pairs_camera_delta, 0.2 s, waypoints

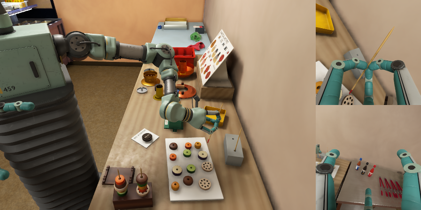R -298 58 377, 98 15 -12, -19 67 -72, 142, tips 0 -82 147, 71 41 147, -71 41 147. L 267 81 898, 91 24 34, 40 -71 -57, 2, tips 0 9 132, 10 -6 132, -6 -2 131. Base. Camera 764, -2 -82 -57

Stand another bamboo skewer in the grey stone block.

R: position x=+0 y=+0 z=+0 rotation rx=+0.0 ry=+0.1 rz=-0.1 | L: position x=+40 y=-13 z=-4 rotation rx=+8.7 ry=+9.4 rz=-2.4 grip=-2 thumb thumb_x=+0 thumb_y=-3 thumb_z=-2 index index_x=-7 index_y=+4 index_z=-5 middle middle_x=+6 middle_y=+2 middle_z=-4 | base forward=+0 left=+0 turn_left=+0.0
